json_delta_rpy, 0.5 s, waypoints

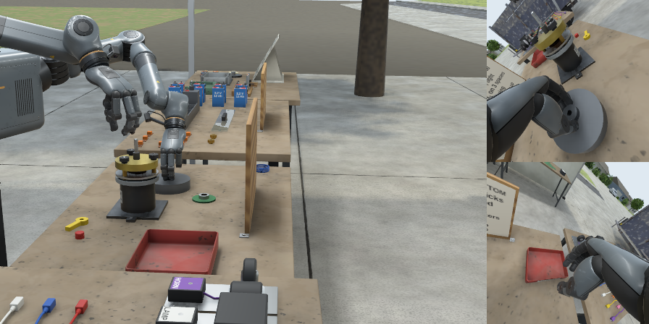R 673 -224 292, 0 0 -100, 97 -25 0, 33, tips 17 22 123, 26 71 125, 6 72 125, -13 41 67. L 522 211 47, 0 0 -100, -46 89 0, 31, tips 17 -21 124, 26 -69 125, 6 -69 125, -14 -43 56. Base. Camera 1490 -1343 591, -40 87 -27, 91 42 1

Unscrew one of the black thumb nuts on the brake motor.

{"right": {"position": {"x": -0.1, "y": -0.2, "z": 0.1}, "thumb": {"thumb_x": -0.3, "thumb_y": 0.0, "thumb_z": 0.5}, "index": {"index_x": -0.4, "index_y": 0.2, "index_z": 0.0}, "middle": {"middle_x": 0.0, "middle_y": -0.1, "middle_z": 0.2}, "ring": {"ring_x": 0.0, "ring_y": 0.2, "ring_z": -0.1}}, "left": {"position": {"x": -0.4, "y": -0.2, "z": 4.8}, "grip": 0.52, "thumb": {"thumb_x": 0.0, "thumb_y": 9.0, "thumb_z": 0.0}, "index": {"index_x": 1.2, "index_y": -10.2, "index_z": 0.0}, "middle": {"middle_x": 0.0, "middle_y": -11.0, "middle_z": 0.0}, "ring": {"ring_x": 0.1, "ring_y": 3.0, "ring_z": 8.2}}}
